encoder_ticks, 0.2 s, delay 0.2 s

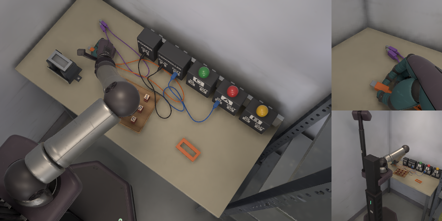R joints 16 77 37 92 -34 -15 17, 580 247 14, -10 55 -83, 97 24 4, 3, tips 17 33 124, 16 60 125, 6 44 73, -10 41 65, -22 39 59. Torso joints 805. Camera 183 -386 1461, 24 16 -96, 58 -81 0
2234,2925,2470,3100,1658,1881,2245,3,17,33,124,16,60,125,6,44,73,-10,41,65,-22,39,59,805

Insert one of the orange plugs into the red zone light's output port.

2232,2924,2478,3083,1659,1917,2254,0,16,41,122,17,52,122,6,44,69,-10,41,60,-21,40,55,805
